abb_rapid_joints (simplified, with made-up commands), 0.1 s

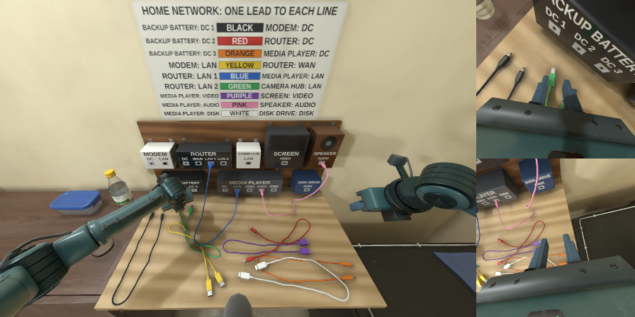R joints 40 84 -42 130 63 -70 48, 424 -343 217, 50 0 -87, 0 -100 0, 30. L joints 46 33 -60 84 27 -78 71, 580 246 40, 44 22 -87, 45 -89 0, 28. Torso joints 493. Base. Head 0 34. Camera 118 0 589, 83 0 -56, 0 -100 0
T_ROB_R: MoveAbsJ [39.8,84.1,-42.3,130.1,63.3,-70.1,47.5], v10, fine, tool0;
T_ROB_R: g_MoveTo 29.9;
T_ROB_L: MoveAbsJ [46.3,33.3,-59.6,83.9,26.8,-77.9,71.4], v10, fine, tool0;
T_ROB_L: g_MoveTo 27.9;
Set_torso [492.8];
Set_base [0.0,0.0,0.0];
Set_head [0.1,34.3];

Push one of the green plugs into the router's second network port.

T_ROB_L: MoveAbsJ [46.3,32.8,-59.2,82.5,26.3,-78.4,72.8], v60, fine, tool0;
Set_base [0.1,0.0,0.0];
